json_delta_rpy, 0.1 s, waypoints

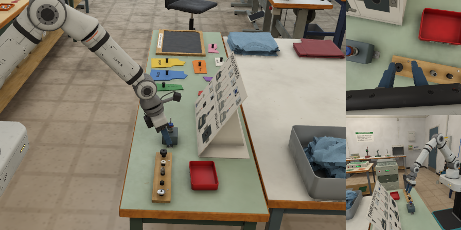R 663 171 102, 34 9 -94, 27 -96 1, 33. Base. Camera 682 -992 877, 0 86 -50, 100 2 3

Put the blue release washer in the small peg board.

{"arm": {"position": {"x": 7.8, "y": 75.6, "z": 27.0}, "rotation": {"roll": 0.2, "pitch": 0.4, "yaw": 5.7}}, "base": {"forward": -0.5, "left": 0.0, "turn_left": 0.0}}
